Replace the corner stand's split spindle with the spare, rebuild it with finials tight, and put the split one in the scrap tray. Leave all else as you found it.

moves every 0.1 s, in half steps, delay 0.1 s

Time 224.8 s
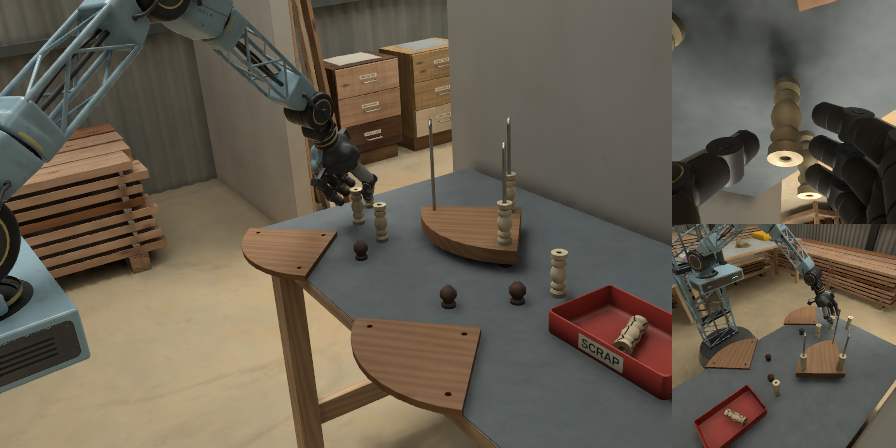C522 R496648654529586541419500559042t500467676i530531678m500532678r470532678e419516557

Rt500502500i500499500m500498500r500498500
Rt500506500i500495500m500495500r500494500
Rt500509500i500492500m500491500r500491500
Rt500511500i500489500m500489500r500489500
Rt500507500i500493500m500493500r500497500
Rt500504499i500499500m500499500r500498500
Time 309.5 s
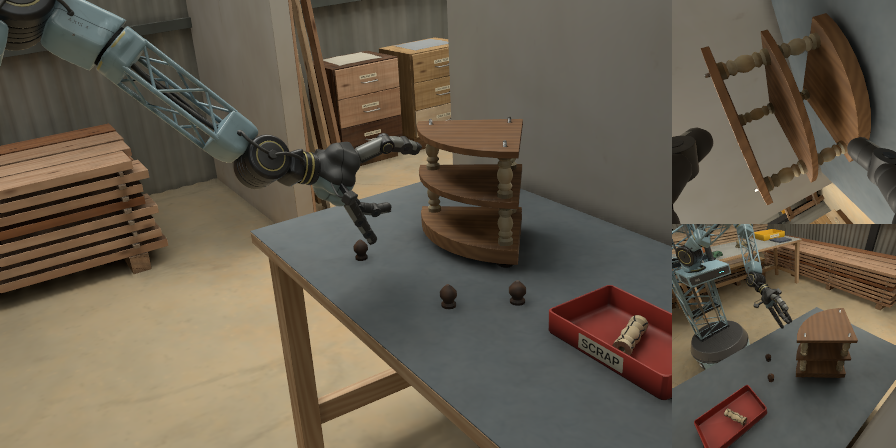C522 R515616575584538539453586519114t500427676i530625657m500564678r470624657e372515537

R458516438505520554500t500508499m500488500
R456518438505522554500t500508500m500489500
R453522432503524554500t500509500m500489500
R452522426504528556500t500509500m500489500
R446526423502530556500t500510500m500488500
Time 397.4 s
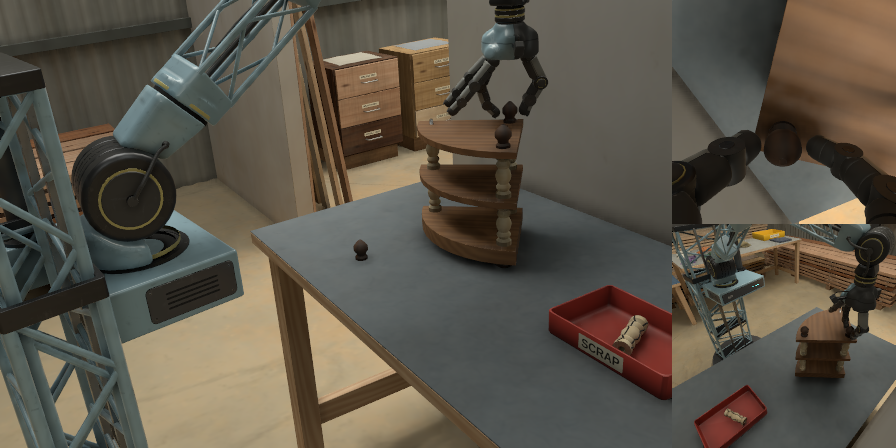C522 R582597622500600501400500508038t500468676i530621660m500530678r470625657e496504549

Rt500505500m500496500
Rt500501500m500495500
R500500500t500503499m500496499r500499501
R500500500500508500500t500508497i500494505m500489496r500495504
R500500500498540500500t500513495i500493506m500482493r500493506
R500500500498574500500t500514495i500493506m500481492r500493506
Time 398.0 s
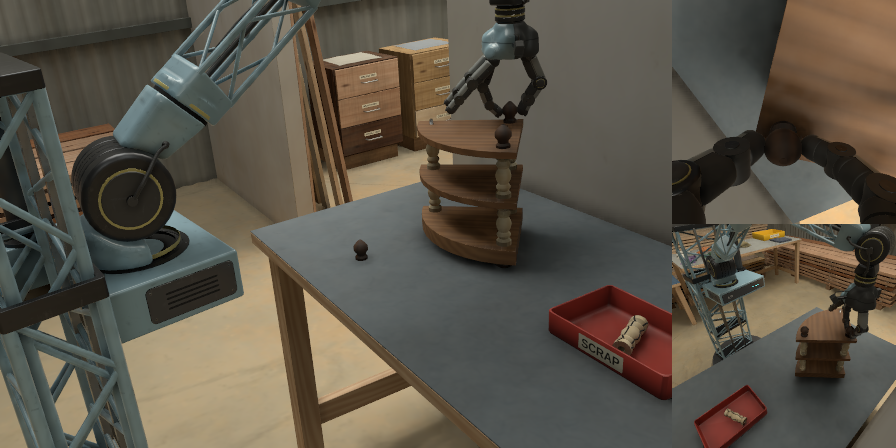C522 R582597622500600501400500509029t500472676i530625657m500524678r470624657e496504549

R500500500500594498500i500492506m500481493r500492506
R500498500500598498500i500492506r500492506
R500498500500598500500i500492506m500481493r500492506
R500498500500596500500i500492505r500492505
R500498500500596500500i500492505r500492505
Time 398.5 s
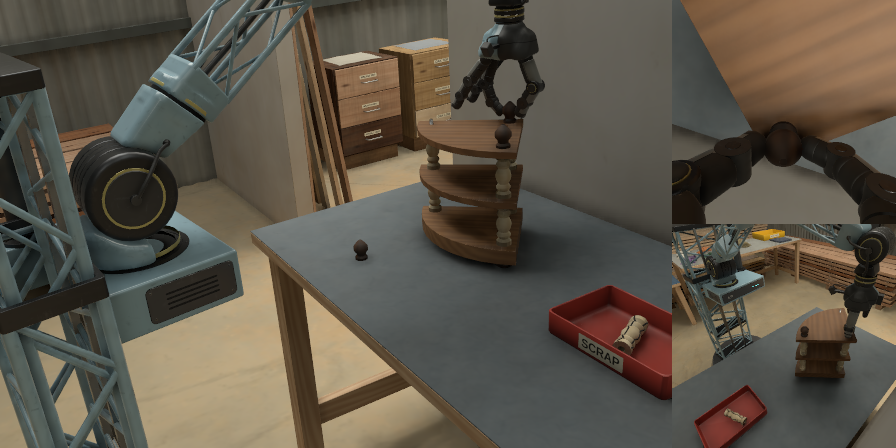C522 R582597622500600501434500575026t500474675i530612667m500523677r470612667e493503554

R500498500500596500500i500493504r500493504
R500498500500598500500i500492504r500493504
R500498500500598500500
R500498500498596500500i500494503r500495502
R500498500498596500500i500495502r500496502e481504530
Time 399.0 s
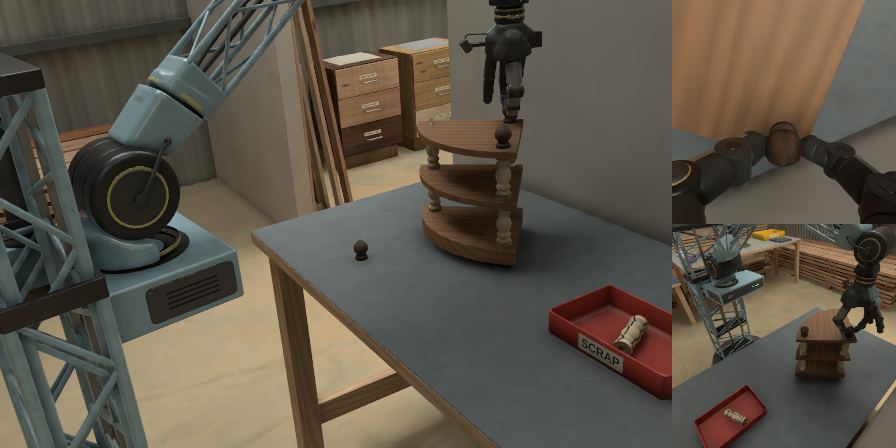C522 R582597623500600501513499599026t500474675i530600674m500523677r470601674e489503559

R500500498500596500500
R500498498500596500500i500497501r500496502
R500498498500596500500
R500500500498598500500
R500498498500598500500
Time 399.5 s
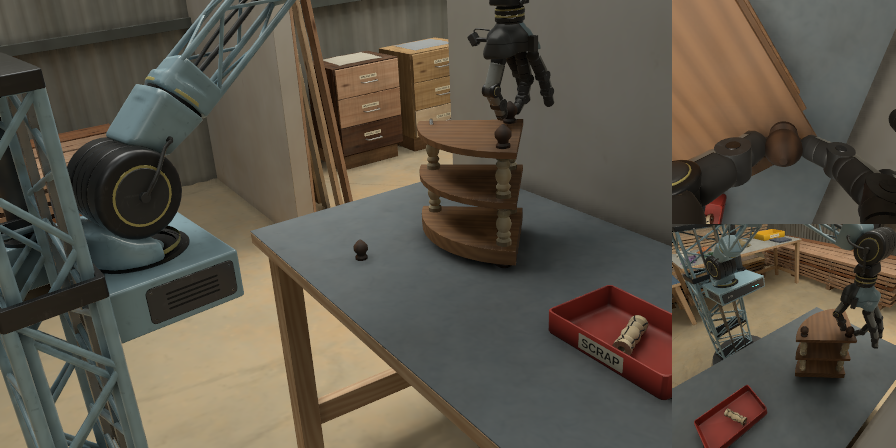C522 R582597623500600501583499556026t500474675i530595676m500523677r470596676e485504565

R500500498500596500500
R500498498500596500500
R500498498498596500500
R500500498500596500500
R500500498500596500500
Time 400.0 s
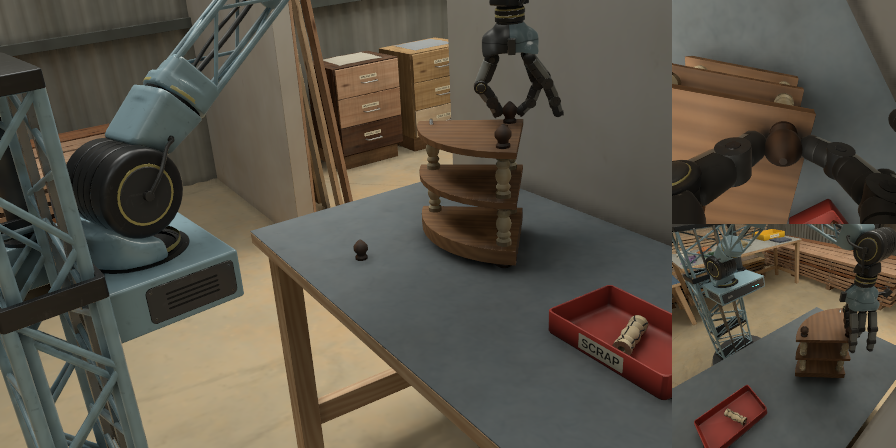C522 R582597622500600501599500483026t500474675i530595676m500523677r470595677e481505571

R498498498500598500500
R500500500500598500500e483514530
R498498500500596500500
R498498500500596500500
R500500500500596500500
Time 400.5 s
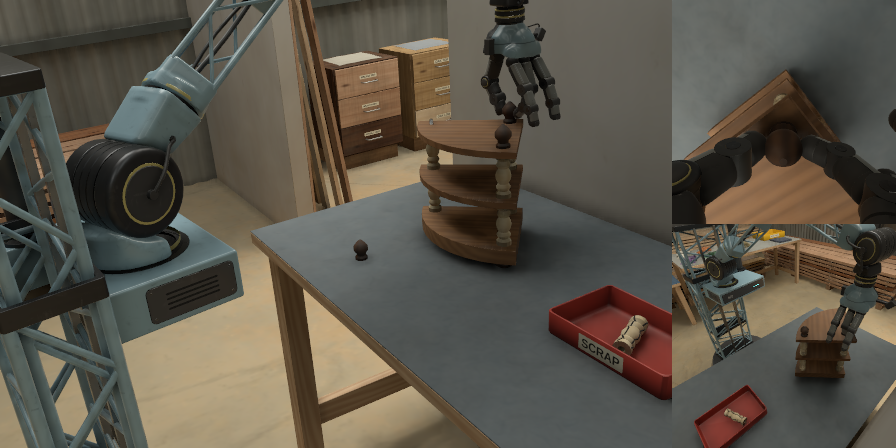C522 R582597622500600501546500411026t500474675i530595676m500523677r470595677e477508577

R500500500500598500500
R498498500500596500500
R498498500500596500500
R498498500500596500500
R500500500500596500500
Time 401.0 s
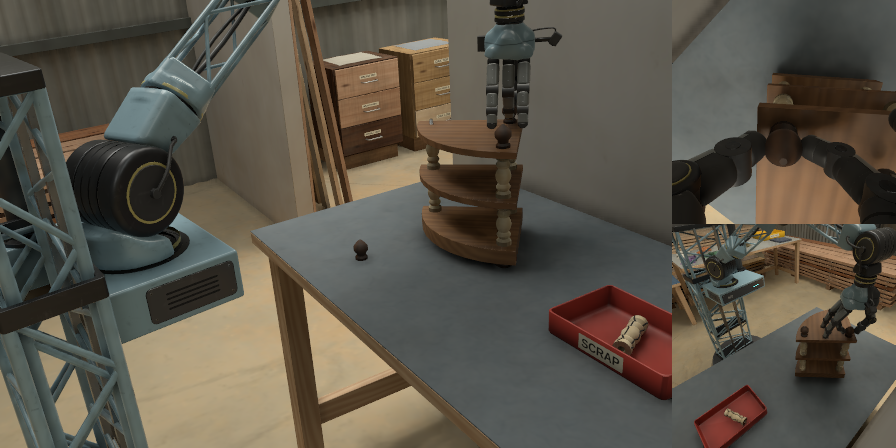C522 R582597622500600501464501407026t500474675i530595676m500523677r470595677e475511583

R500500500500594500500
R500498500500576500500t500507498m500489497
R500498500500542500500t500501500m500499500
R500498500500514500500t500499500m500501500
hold
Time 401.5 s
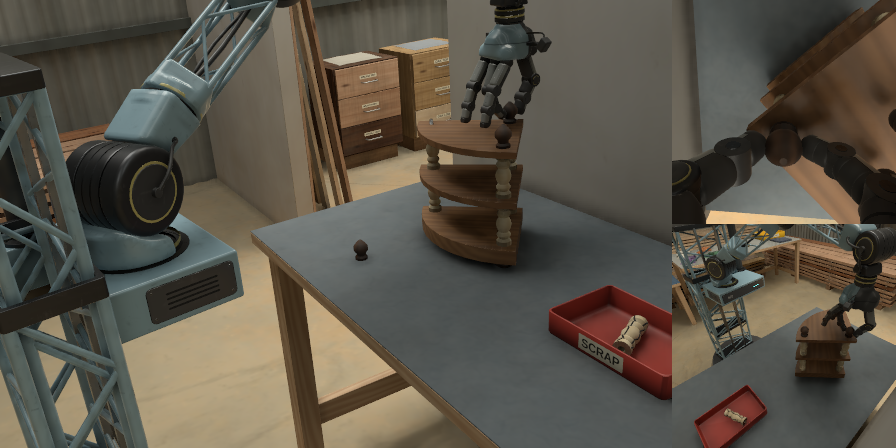C522 R582597622500600500413500451027t500473676i530595676m500524678r470595677e473514587

R500500500500482500500t500499499m500500499
R500500500500448500500m500500499e503494494
R500500498500420500500t500495500m500504500
R500500498500408500500t500494500i500514493m500507500r500515492
R500500500500408500500t500496501i500517491m500506501r500522487
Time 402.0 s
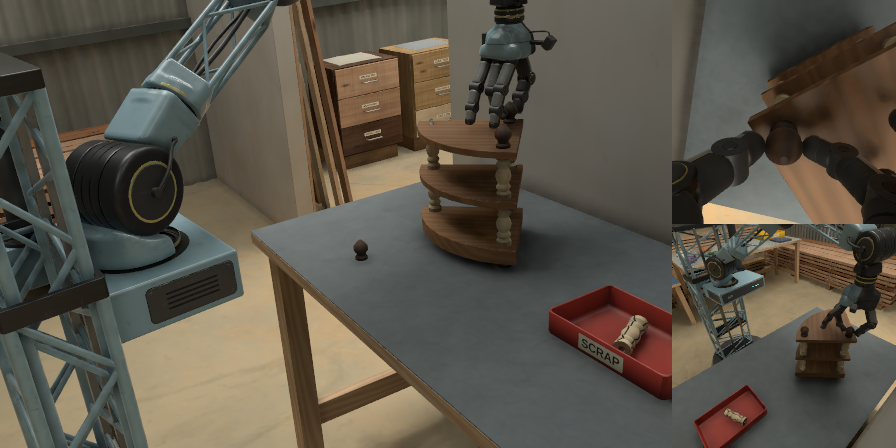C522 R582597622500600500425500433031t500472675i530595676m500525677r470595677e474513585

R500498500500406500500i500517490r500522486
R500498500500406500500t500499500i500516489r500514490
R500500500502404502500i500514490r500510492
R500500500502404502500i500510492e510490481
R500498498500402500500r500504496
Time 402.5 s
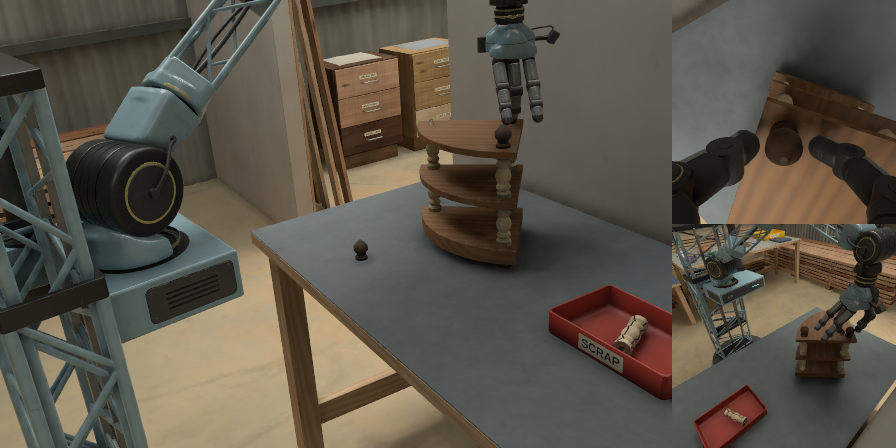C522 R582597622500600500498500400042t500467676i530617663m500532678r470619662e477509580

R500498500500404500500i500502498
R500500500500404500500
R502500498502404500500i500501499r500501499
R500500500502404500500
R498498500500404500500
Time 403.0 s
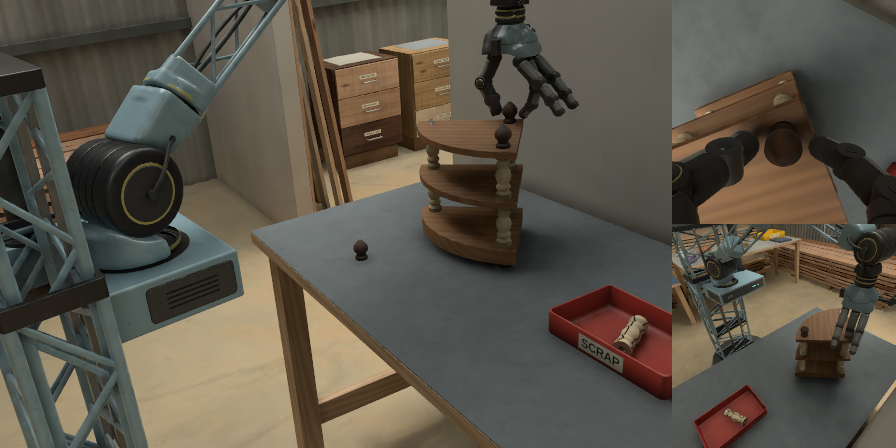C522 R582598622500600500579500439042t500467675i530624657m500532678r470624657e480507574

R500500500500404500500
R500500500500402500500
R500498498502404500500
R500500500500404500500
R500500500500404500500
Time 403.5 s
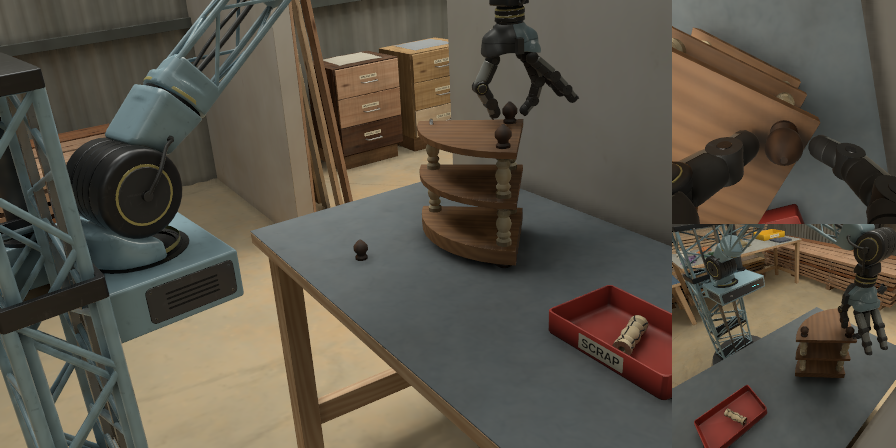C522 R582597622500600500599500511042t500467675i530624657m500532678r470624657e483504568

R500500500500404500500
R500498500500404500500
R500498498500404500500
R500500500500404502500e512500483
R500502498500404502500
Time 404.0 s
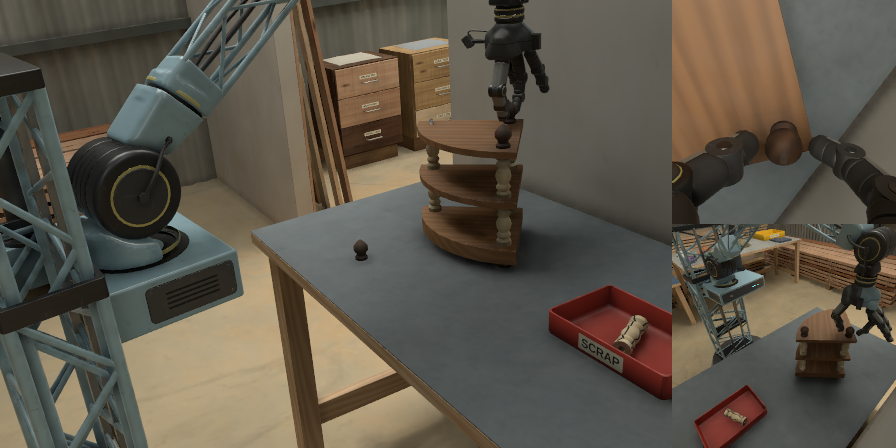C522 R582597622500600500558499581042t500467675i530624657m500532678r470624657e487503562

R500502500500402500500
R500500500502402500500
R500498500502404500500
R500500500500404500500
R500500500500404500500
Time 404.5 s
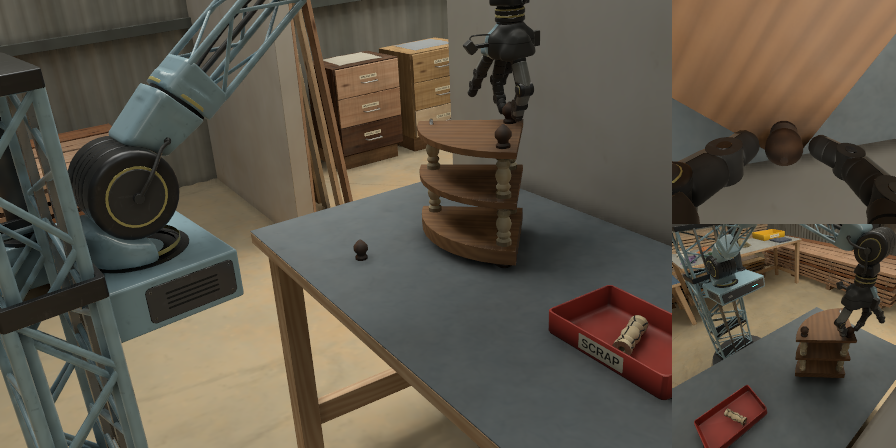C522 R582597622500600501477499597042t500467675i530624657m500532678r470624657e491503557

R498500500500404500500
R500500498500404500500t500501500m500498500
R500500500500404500500t500502500i500499501m500496499r500500501
R500500500500404500500t500506499i500495504m500490498r500496504
R502500498500428500500t500501500i500501500m500498500r500500501
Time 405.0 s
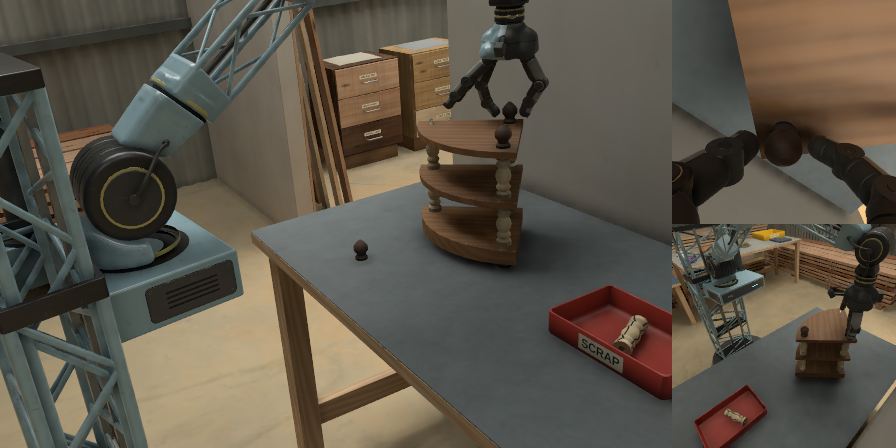C522 R582597622500600500412500547041t500467675i530624657m500531678r470624657e495504551

R500498500502464500500m500502501r500501499
Rm500505501
R498498500500500500500
Rr500503497
R500500500t500501501m500497500r500503498
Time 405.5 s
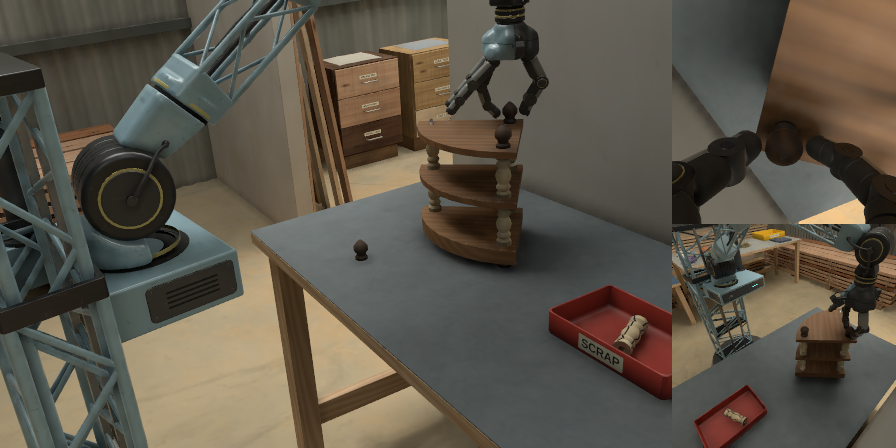C522 R582597622500600501400500508037t500469675i530625657m500529678r470622659e496504549

R500500500t500504501m500495500
Rt500504500m500495500
R498500500t500505500m500495500
Rt500506500m500495500
Rt500505499i500499501m500494498r500500501
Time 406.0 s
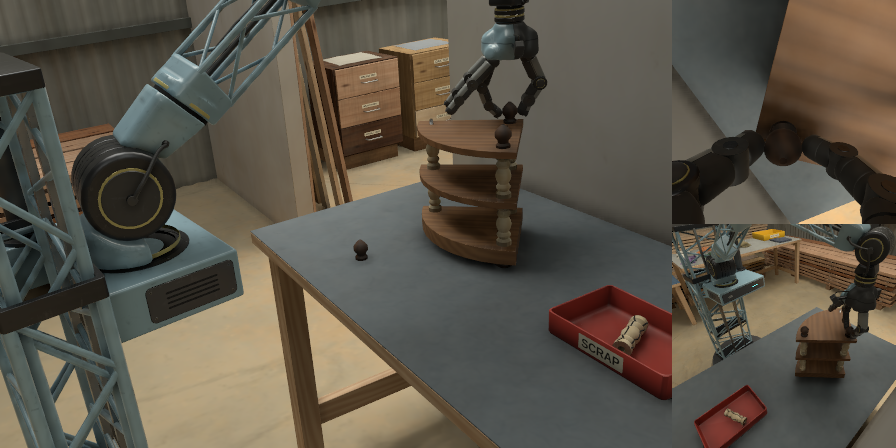C522 R582597622500600501400500508030t500472676i530625657m500525678r470624657e496504549

R500500500500508500500t500513496i500494505m500481493r500494505
R498500500500540500500t500520491i500493506m500469486r500493506
R498500500500574500500t500522491i500493506m500467485r500490509
R500498500500594500500t500523491i500492506m500466485r500494505
R500498500500468500500i500492506r500495504
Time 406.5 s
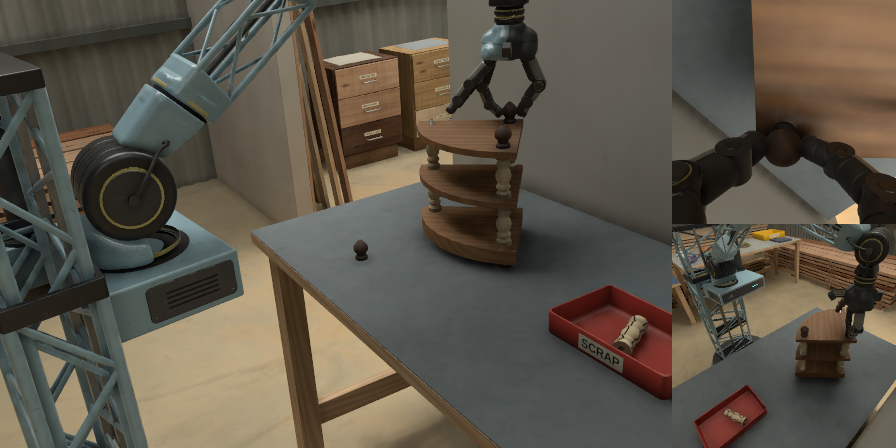C522 R582597622500600501409500541026t500474676i530618663m500523677r470614666e495504550

Ri500492506r500495503
Ri500492505
Ri500492505r500498501
Ri500493504
R500498500500506500500i500493504
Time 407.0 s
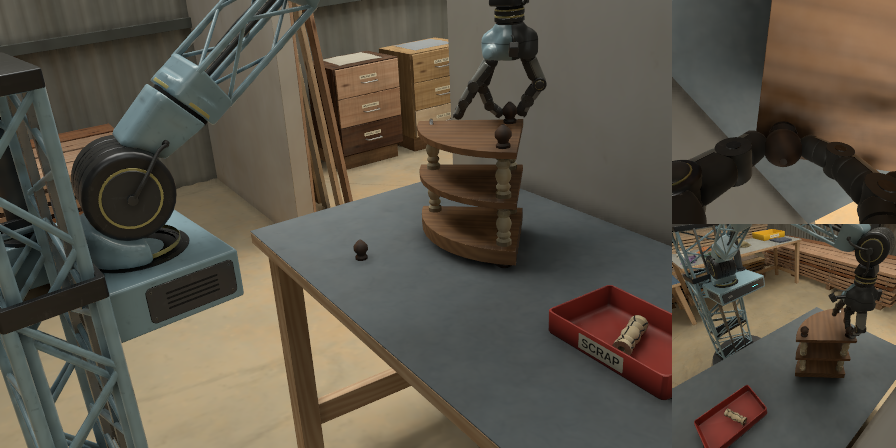C522 R582597622500600500402500519025t500474676i530606671m500523678r470603673e496504549

R498498500500516500500
R498498500500518498500i500495502
hold
Ri500497501
Ri500496501
